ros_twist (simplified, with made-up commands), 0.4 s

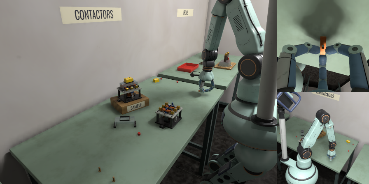R 238 -167 23, 1 -1 -100, -13 -99 0, 12, tips 0 -15 132, 12 8 132, -11 6 131. Base. Camera -38 963 512, 54 -74 -41, -81 -58 -3

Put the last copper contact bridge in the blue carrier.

twist: {linear: {x: 0.112, y: 0.163, z: 0.067}, angular: {x: 0.01, y: -0.02, z: 1.15}}
gripper: {position: 0.000}
thumb: {thumb_x: 0.000, thumb_y: 0.000, thumb_z: 0.000}
index: {index_x: 0.000, index_y: 0.000, index_z: 0.000}
middle: {middle_x: 0.000, middle_y: 0.000, middle_z: 0.000}
cmd_vel: {linear: {x: 0.000, y: 0.000}, angular: {z: 0.000}}
